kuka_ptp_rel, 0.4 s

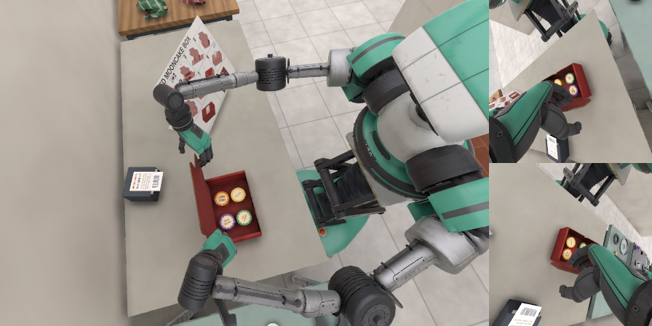R joints 88 21 -52 55 80 -109 -133, 627 -153 1004, 48 10 -87, -83 38 -41, 46, tips 15 16 124, 21 77 125, 4 77 125, -13 78 122, -27 80 109. L joints 85 23 -49 59 80 -108 -131, 623 161 1003, 50 -10 -86, 81 40 42, 46, tips 15 -16 124, 21 -77 126, 4 -77 125, -12 -78 122, -27 -80 109. Torso joints 231. Base. Camera 518 201 1639, -7 -40 -91, -97 23 -3

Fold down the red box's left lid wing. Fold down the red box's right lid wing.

R: PTP_REL {A1 -3.90, A2 1.94, A3 -0.02, A4 4.07, A5 -0.90, A6 2.67, A7 1.25}
R: GRIP(41.3)
R: SET_thumb({thumb_x -0.2, thumb_y 3.0, thumb_z 0.0})
R: SET_index({index_x 0.0, index_y -1.9, index_z 0.0})
R: SET_middle({middle_x 0.0, middle_y -0.9, middle_z 0.0})
R: SET_ring({ring_x 0.0, ring_y -6.4, ring_z 0.0})
R: SET_little({little_x 0.1, little_y -6.0, little_z 0.0})
L: PTP_REL {A1 -3.35, A2 1.14, A3 -0.15, A4 2.54, A5 -0.60, A6 2.09, A7 0.09}
L: GRIP(40.4)
L: SET_thumb({thumb_x 0.6, thumb_y -4.1, thumb_z 0.1})
L: SET_index({index_x 0.0, index_y 2.2, index_z 0.0})
L: SET_middle({middle_x 0.0, middle_y 0.8, middle_z 0.0})
L: SET_ring({ring_x 0.0, ring_y 5.8, ring_z 0.0})
L: SET_little({little_x 0.0, little_y 6.1, little_z 0.0})
